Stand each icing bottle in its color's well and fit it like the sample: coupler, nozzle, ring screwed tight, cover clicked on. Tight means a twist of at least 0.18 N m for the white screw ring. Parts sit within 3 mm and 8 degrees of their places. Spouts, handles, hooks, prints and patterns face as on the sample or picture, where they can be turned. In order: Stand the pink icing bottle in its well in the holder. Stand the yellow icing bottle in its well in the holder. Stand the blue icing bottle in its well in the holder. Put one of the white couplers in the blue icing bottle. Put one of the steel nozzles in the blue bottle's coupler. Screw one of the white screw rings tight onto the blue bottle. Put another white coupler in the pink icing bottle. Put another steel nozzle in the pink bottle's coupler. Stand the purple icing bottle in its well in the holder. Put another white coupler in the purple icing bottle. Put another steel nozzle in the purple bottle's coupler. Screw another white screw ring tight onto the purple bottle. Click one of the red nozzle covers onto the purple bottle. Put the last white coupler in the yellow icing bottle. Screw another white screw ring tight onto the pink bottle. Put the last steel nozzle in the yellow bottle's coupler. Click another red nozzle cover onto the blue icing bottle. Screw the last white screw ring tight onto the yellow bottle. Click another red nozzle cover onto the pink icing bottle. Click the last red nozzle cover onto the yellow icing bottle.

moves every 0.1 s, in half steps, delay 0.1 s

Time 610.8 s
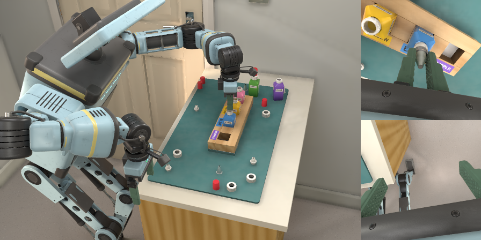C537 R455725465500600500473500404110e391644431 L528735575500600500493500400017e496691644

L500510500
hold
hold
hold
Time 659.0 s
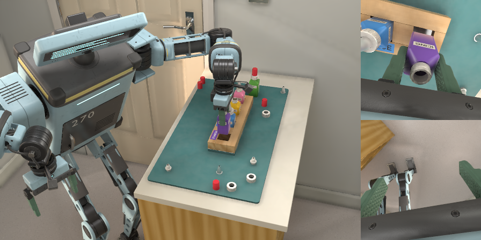C537 R394722451500600500426500432110e321643457 L521736556500600500468500405041e523693632

L501524498
L500526500
L500528500
L500530500
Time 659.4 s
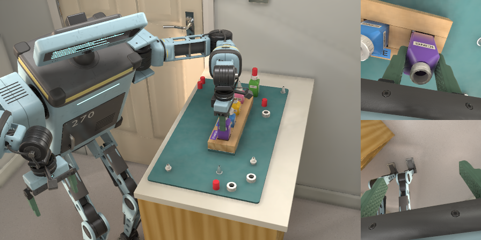C537 R394722451500600500427500432110e321643457 L521742556500600500468501405041e523695632

L499534502
L500528500
L500520500
L500510500
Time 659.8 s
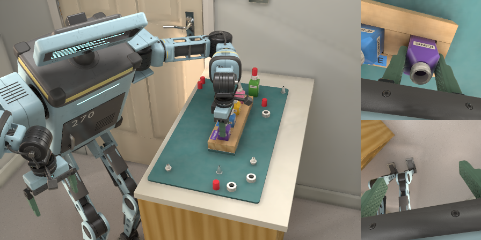C537 R394722451500600500427500432110e321643457 L521749556500600500468501405041e522697632

hold
hold
L500502500500500500511
hold
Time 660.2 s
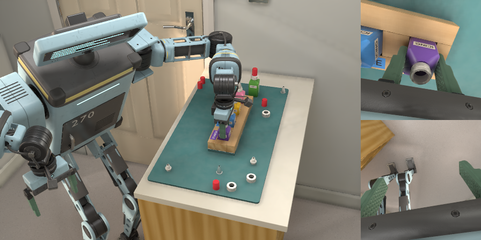C537 R394722451500600500427500432110e321643457 L521750556500600500468500405041e522698632

hold
hold
L498490499
L500474500
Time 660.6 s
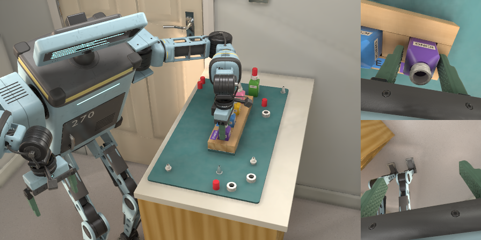C537 R394722451500600500427500432110e321643457 L521750556500600500468500405052e522698632

L498450499
L496426499
L479422488e509474478
L454432474e513476462
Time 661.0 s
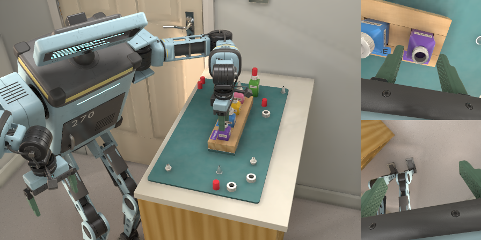C537 R394722451500600500427500432110e321643457 L520737555501600500468500405052e523695632

L432458460
L419488453
L416514452
L414528451
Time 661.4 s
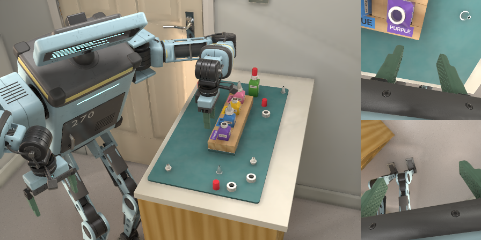C537 R394722451500600500426500432110e321643457 L505731547501600500468500405052e526693620

L416534450499500502476e504514418
L418534451
L418536453
L417540455
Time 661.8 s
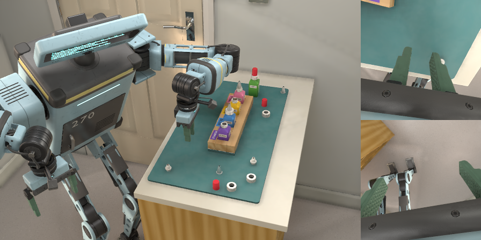C537 R394722451500600500426500432110e321644457 L487738536500600500468500405028e527696602

L424546457500500500500
L435550462
L451548472
L470540484
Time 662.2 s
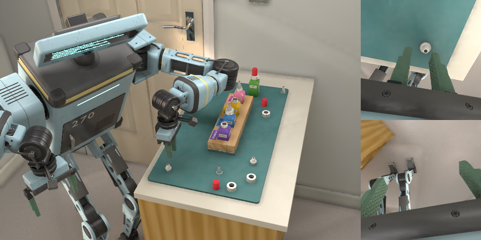C537 R394722451500600500426500432110e321644457 L471748527500600501468501405028e523703584

L488526493
L497512497
hold
hold
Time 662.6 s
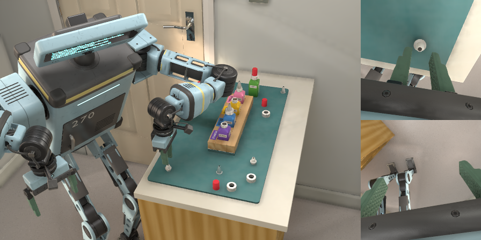C537 R394722451500600500427500432110e321644457 L469753525500600500468500405028e521707580

hold
Le504482501
Le506462500
Le507452498
Le507450498
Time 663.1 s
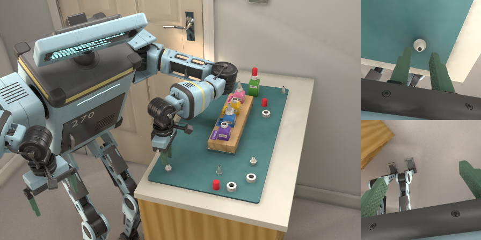C537 R394722451500600500427500432110e321643457 L469753525500600500468500405028e522703580

L502500501e506450500
Le503462499
hold
hold
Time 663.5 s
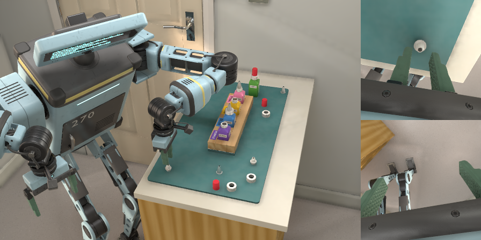C537 R394722451500600500427500432110e321643457 L469753525500600500468500405028e523693580

L499516502
L501532503
L501538503
L500534500
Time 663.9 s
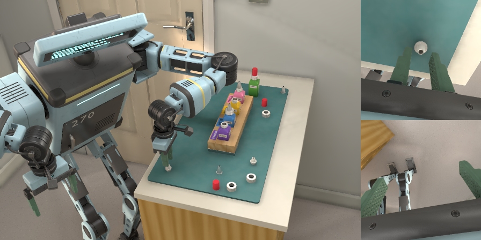C537 R394722451500600500427500432110e321643457 L469756526500600500468500405028e523695580

L500524500
L500514500
L500508500
hold
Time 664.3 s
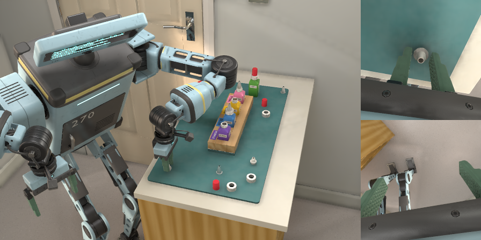C537 R394722451500600500426500432110e321643457 L469762526500600500468500405028e522698580

hold
L500498500500500500484
hold
L500500500
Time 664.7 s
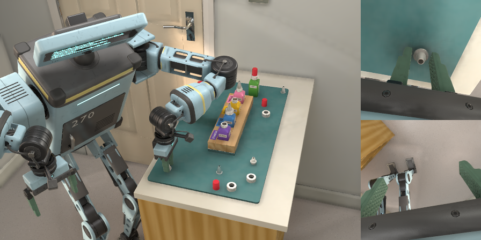C537 R394722451500600500426500432110e321643457 L469762526500600500468500405025e522698580

hold
L502498501
L505484504
L512468507
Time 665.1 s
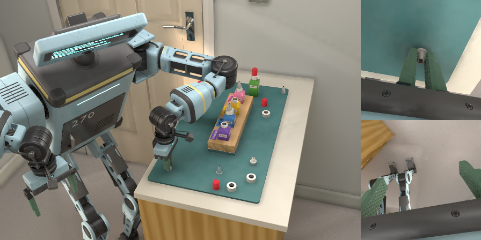C537 R394722451500600500426500432110e321643457 L469762526500600500468500405013e522698580

L532454517
L551444529e516460558
L565442538e516458575
L572446541
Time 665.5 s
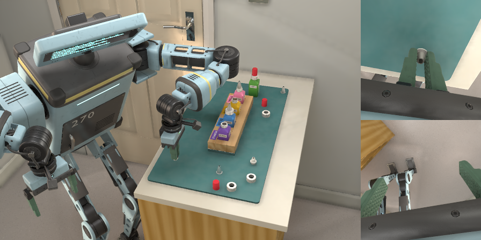C537 R394722451500600500427500432110e321643457 L477751531500600500468500405013e525692588

L576450543
L578454543
L577456545
L577456545
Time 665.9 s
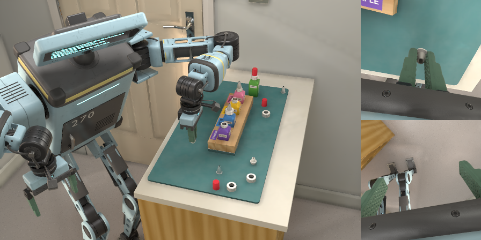C537 R394722451500600500427500432110e321643457 L494740540500600500468500405013e527687607

L579454544
L578456543
L574462542e488486558
L569470538
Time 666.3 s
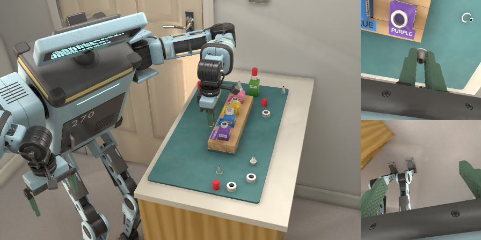C537 R394722451500600500426500432110e321643457 L511730550500600500468500405013e525684624

L553482529
L533494519
L518500509
hold
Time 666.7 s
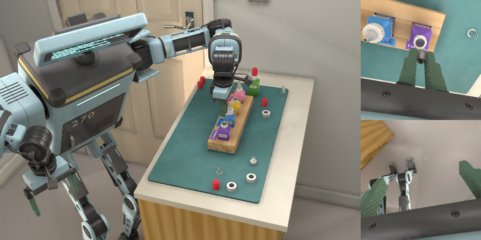C537 R394722451500600500426500432110e321643457 L521727556500600500468500405013e523683631

hold
hold
L500514500
L500528500
L500534500
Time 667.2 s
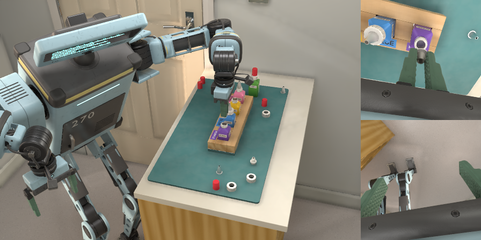C537 R394722451500600500426500432110e321643457 L521728556500600500468500405013e523684632

L500532500
L500526500
L500518500
L500514500
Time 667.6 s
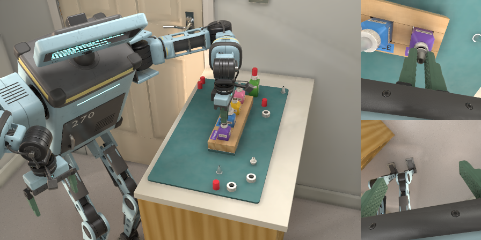C537 R394722451500600500427500432110e321643457 L521735556500600500468500405013e523686632

L500510500
hold
hold
L500500500500500500513
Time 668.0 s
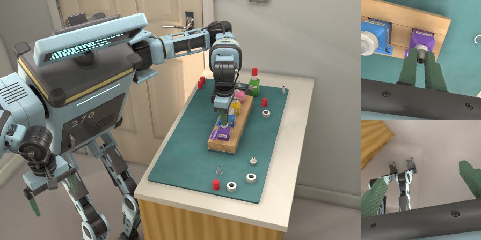C537 R394722451500600500427500432110e321643457 L521737556500600500468500405013e523687632

hold
hold
hold
L499498497
L499482497
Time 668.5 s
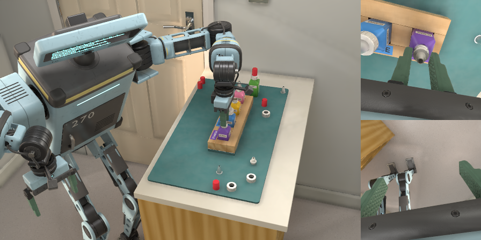C537 R394722451500600500427500432110e321643457 L521737556500600500468500405026e523687632

L497464490
L492458465
L489466435e517478436
L484496414
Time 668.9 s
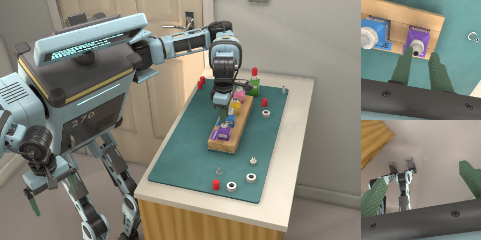C537 R394722451500600500427500432110e321643457 L520731553500600500468500405026e524685628

L481528407
L480552408
L484560414498500499503
L487568428
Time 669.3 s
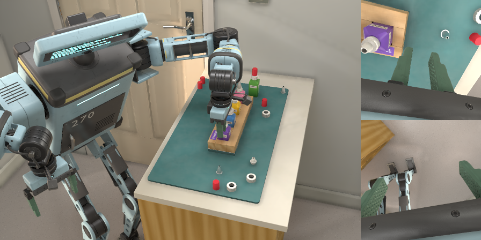C537 R394722451500600500426500432110e321643457 L517735533500600501468501405026e527685609

L490570444e497524443
L493560467e497518464
L497542486
L499524497
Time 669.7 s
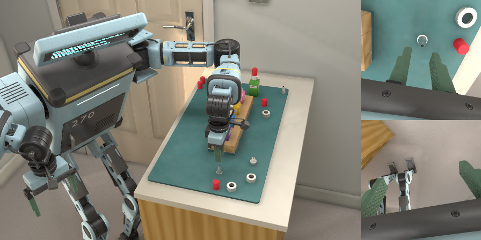C537 R394722451500600500427500432110e321643457 L514749521500600500468500405029e527690596

hold
hold
hold
L500516500
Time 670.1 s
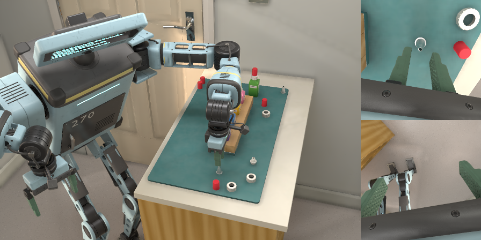C537 R394722451500600500427500432110e321643457 L514752520500600500468500405029e526691596

L501534503
L501550503
L500556500
L500542500
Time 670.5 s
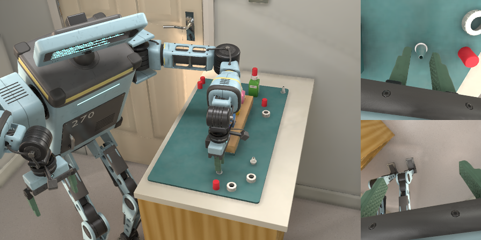C537 R394722451500600500426500432110e321643457 L514760521500600500468500405029e526694596

L500520500
hold
hold
L500500500500500500486
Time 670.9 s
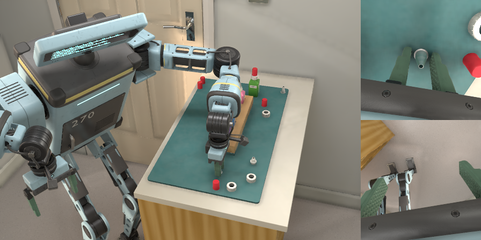C537 R394722451500600500426500432110e321643457 L514764521500600500468500405029e526697596

hold
hold
hold
L500498500
L500484500500496500500
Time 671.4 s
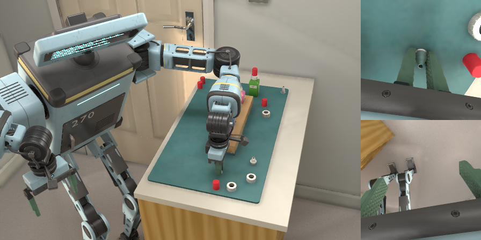C537 R394722451500600500426500432110e321643457 L514764521500600500468500405017e526697596

L501466503500492500500
L504444512500490500500e503472514
L504428523500490500500e504462523
L505422536500490500500e504462538
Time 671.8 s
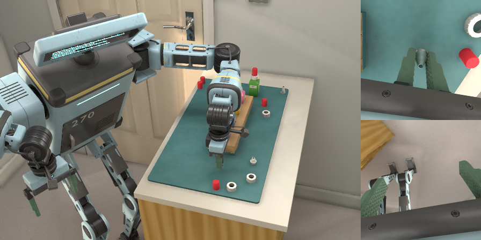C537 R394722451500600500427500432110e321643457 L515755522501600500474500404017e526694597

L509424549502490501500e503468548
L513430559501490503500e500472560
L515436566500490500500
L515444572500490500500
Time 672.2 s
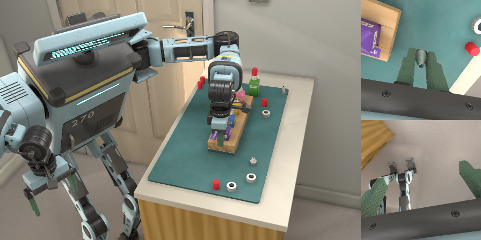C537 R394722451500600500427500432110e321643457 L517739534500600500481500402017e527686608

L512448573500490500500
L512454573502490501500
L512460567502490501500
L511476549502490501500
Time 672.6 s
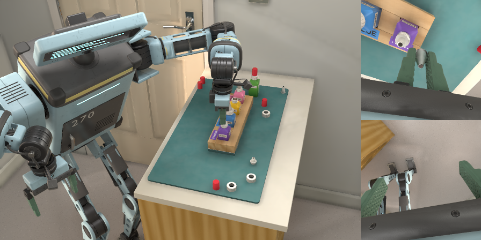C537 R394722451500600500427500432110e321643457 L520728550500600500489500401017e525683624

L508492533500492500500
L504498517500494500500
hold
L500500500502500501500
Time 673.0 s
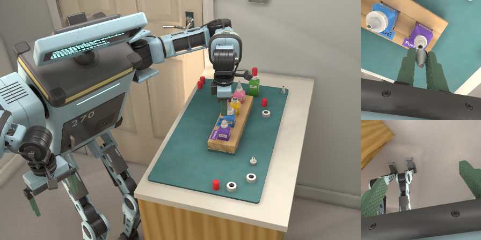C537 R394722451500600500426500432110e321643457 L521726556500600500494500400017e523683632

hold
L500504500
L500514500
L500526500
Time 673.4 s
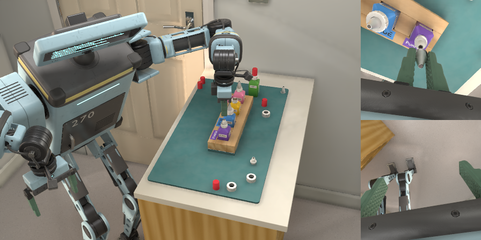C537 R394722451500600500427500432110e321643457 L521727556500600500494500400017e523683631

L499534502
L499534502
L500528500
L500520500
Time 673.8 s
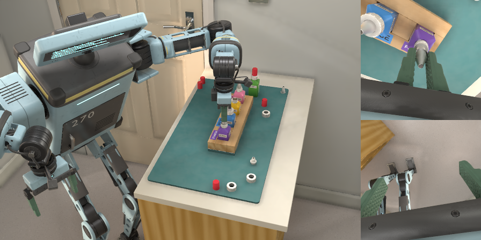C537 R394722451500600500427500432110e321643457 L521733556500600501494501400017e523686632

L501514498
L500510500
L500506500
hold
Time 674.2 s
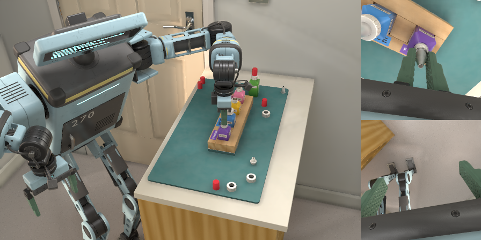C537 R394722451500600500427500432110e321643457 L521736556500600501494500400017e523687632

hold
L500500500500500500511
hold
hold
hold
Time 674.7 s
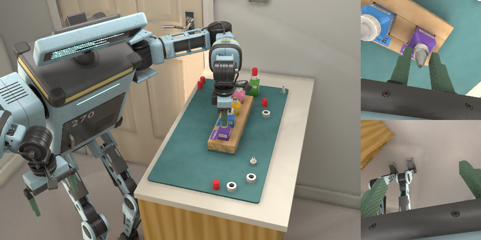C537 R394722451500600500427500432110e321643457 L521736556500600500494500400028e523687632

L500496500
L500482500
L501464498e501482498
L500440494
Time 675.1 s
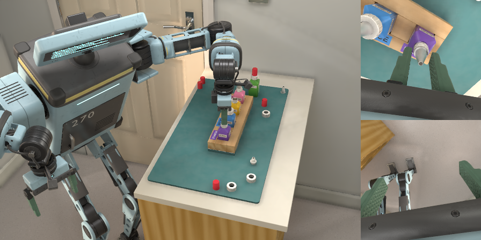C537 R394722451500600500427500432110e321643457 L521734556500600501494501400028e523686632

L500426483
L502446451
L503478422
L503512409
